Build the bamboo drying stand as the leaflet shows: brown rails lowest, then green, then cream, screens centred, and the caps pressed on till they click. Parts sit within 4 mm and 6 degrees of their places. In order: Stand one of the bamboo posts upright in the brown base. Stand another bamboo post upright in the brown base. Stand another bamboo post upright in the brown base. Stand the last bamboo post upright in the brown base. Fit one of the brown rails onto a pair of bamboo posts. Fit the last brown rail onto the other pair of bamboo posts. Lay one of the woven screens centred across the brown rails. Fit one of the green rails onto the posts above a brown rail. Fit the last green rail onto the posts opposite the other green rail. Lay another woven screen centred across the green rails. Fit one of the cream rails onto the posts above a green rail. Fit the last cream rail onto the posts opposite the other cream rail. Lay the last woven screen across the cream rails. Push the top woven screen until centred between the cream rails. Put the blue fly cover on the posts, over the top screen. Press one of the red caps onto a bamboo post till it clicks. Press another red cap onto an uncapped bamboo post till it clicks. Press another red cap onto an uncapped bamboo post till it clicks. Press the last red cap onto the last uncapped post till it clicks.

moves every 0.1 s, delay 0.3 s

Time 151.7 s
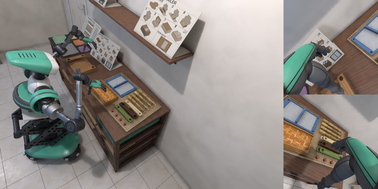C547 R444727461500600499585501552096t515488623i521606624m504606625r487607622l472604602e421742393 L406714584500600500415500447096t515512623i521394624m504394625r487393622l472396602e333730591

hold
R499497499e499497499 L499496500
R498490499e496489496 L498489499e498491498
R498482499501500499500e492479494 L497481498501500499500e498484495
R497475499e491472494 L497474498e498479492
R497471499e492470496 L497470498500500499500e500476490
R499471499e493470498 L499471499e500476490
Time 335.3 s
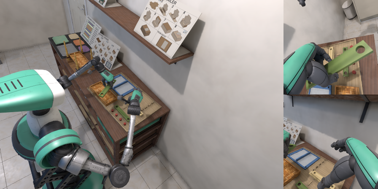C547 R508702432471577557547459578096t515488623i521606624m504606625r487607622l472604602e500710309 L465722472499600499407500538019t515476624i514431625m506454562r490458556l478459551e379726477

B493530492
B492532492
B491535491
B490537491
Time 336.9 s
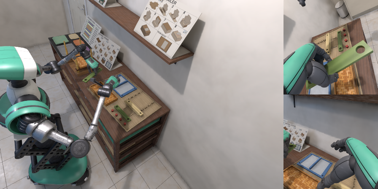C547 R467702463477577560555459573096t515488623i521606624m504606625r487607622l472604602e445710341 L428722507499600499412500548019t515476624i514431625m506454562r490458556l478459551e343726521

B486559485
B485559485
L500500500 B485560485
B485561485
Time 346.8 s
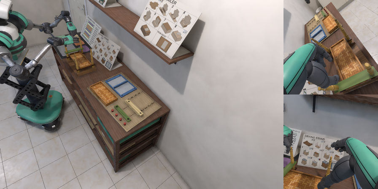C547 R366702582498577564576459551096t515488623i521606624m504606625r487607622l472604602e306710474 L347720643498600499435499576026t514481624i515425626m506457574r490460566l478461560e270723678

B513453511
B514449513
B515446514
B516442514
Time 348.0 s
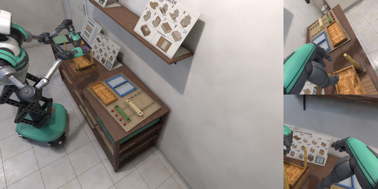C547 R396702538491577563570459559096t515488623i521606624m504606625r487607622l472604602e348710424 L371720596498600499427499568026t514481624i515425626m506457574r490460566l478461560e290723623

B522424519
B522423519
B522423519
B522423519
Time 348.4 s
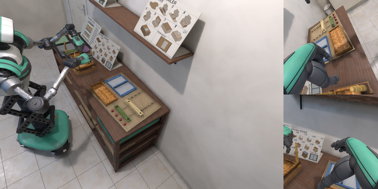C547 R412702519488577563567459562096t515488623i521606624m504606625r487607622l472604602e370710402 L384720576498600499423499564026t514481624i515425626m506457574r490460566l478461560e302723598

B522424520
B522424519
B522424519
B521425519
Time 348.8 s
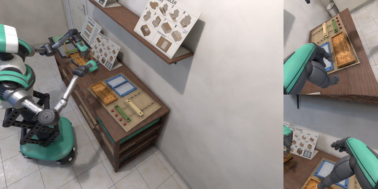C547 R430702499485577562563459566096t515488623i521606624m504606625r487607622l472604602e394710381 L398720554498600499420499560026t514481624i515425626m506457574r490460566l478461560e315723572

B521427518
B521428517
B520430518
B519432518
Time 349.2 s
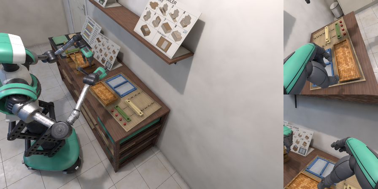C547 R448702481481577561559459569096t515488623i521606624m504606625r487607622l472604602e419710361 L414720535498600499417499555026t514481624i515425626m506457574r490460566l478461560e330723548

B519434516
B518437515
B517440515
B516443515
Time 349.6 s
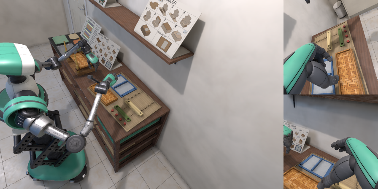C547 R464702467478577560556459572096t515488623i521606624m504606625r487607622l472604602e443710344 L427720519498600499414499551026t514481624i515425626m506457574r490460566l478461560e344723526

B515445514
B514449513
B513453511
B512457510
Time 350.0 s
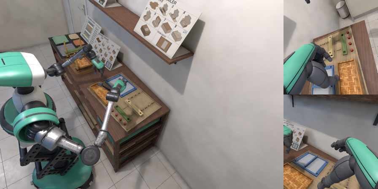C547 R483702452475577559553459575096t515488623i521606624m504606625r487607622l472604602e465710330 L443720502498600499412499547026t514481624i515425626m506457574r490460566l478461560e358723508

B511460510
B510464509
B509469508
B508473507
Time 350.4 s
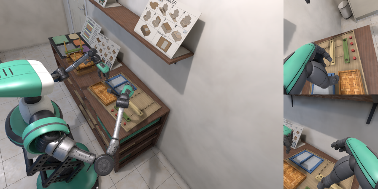C547 R494702443474577559550459576096t515488623i521606624m504606625r487607622l472604602e482710319 L453720492498600499410499544026t514481624i515425626m506457574r490460566l478461560e370723494

B506477506
B505482504
B504487503
B502491502
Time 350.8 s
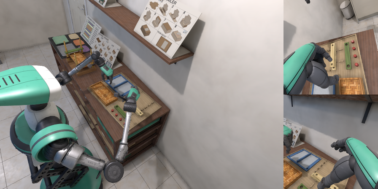C547 R505702436472577558548459578096t515488623i521606624m504606625r487607622l472604602e494710313 L463720483498600499409499542026t514481624i515425626m506457574r490460566l478461560e377723484

hold
hold
hold
hold
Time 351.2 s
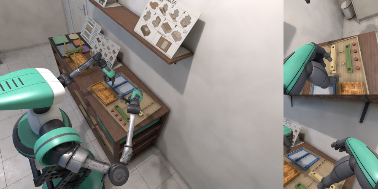C547 R509702433471577557547459578096t515488623i521606624m504606625r487607622l472604602e499710310 L466720480498600498409499541026t514481624i515425626m506457574r490460566l478461560e381723480

hold
hold
hold
hold
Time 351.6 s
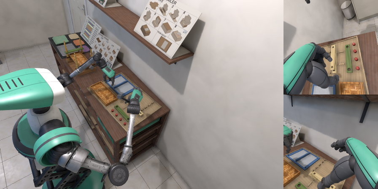C547 R509702433472577557547459578096t515488623i521606624m504606625r487607622l472604602e500710310 L466720480499600498409499541026t514481624i515425626m506457574r490460566l478461560e381723480

L502500499500497500500t501499500i500502500
L506500497500493500500
L511499493500488500500i500501500
L514499491500484500500
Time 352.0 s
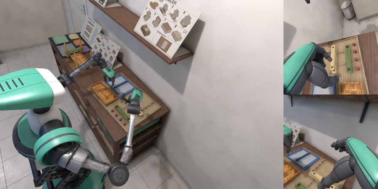C547 R509702433471577557547459578096t515488623i521606624m504606625r487607622l472604602e500710310 L466720480498600498409499541026t514481624i515425626m506457574r490460566l478461560e381723480

L516499491501482499500
L516500491501481499500
L516501491500481500500
L516502491500481500500
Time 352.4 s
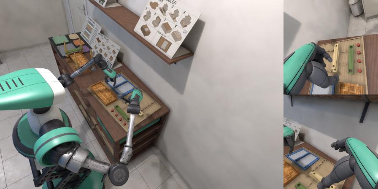C547 R509702433472577557547459578096t515488623i521606624m504606625r487607622l472604602e500710310 L470720478498600498404499526024t515481624i515426626m506457574r490460566l479461560e383723479

L516506492501481499500
L516511491501481499500
L516518490500481500500
L516523491500481500500
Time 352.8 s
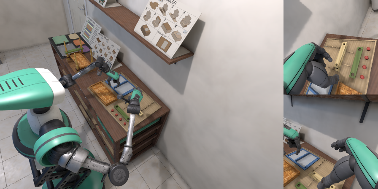C547 R509702433472577557547459578096t515488623i521606624m504606625r487607622l472604602e500710310 L477720475499600498400499499024t515481624i515426626m506457574r490460566l479461560e387724478

L516532491500481500500
L517539491500482500500
L516546492501483500500
L515550492501484499500
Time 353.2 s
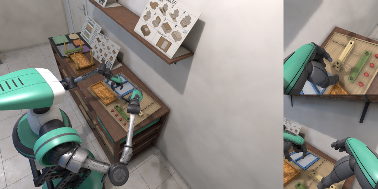C547 R509702433472577557547459578096t515488623i521606624m504606625r487607622l472604602e500710310 L484727471500600499404500472024t515481624i515426626m506457574r490460566l479461560e390727475

L513552493501484499500
L512553494500485500500
L512552494500486500500
L511550494500487499500
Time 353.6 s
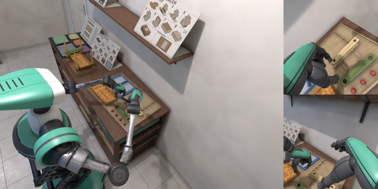C547 R509702433472577557547459578096t515488623i521606624m504606625r487607622l472604602e500710310 L491745468500600499414500450024t515480624i515426626m506457574r490460566l479461560e392734469

L509541495501490499500
L506529497501493500500
L503514498
hold
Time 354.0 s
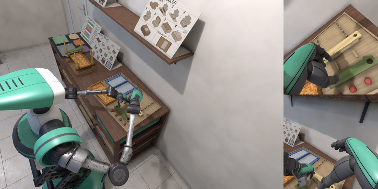C547 R509702433472577557547459578096t515488623i521606624m504606625r487607622l472604602e500710310 L495764466500600500424500435024t515480624i515426626m506457574r490460566l479461560e394741461

L500500500
hold
L500501500
L498509498499502500500
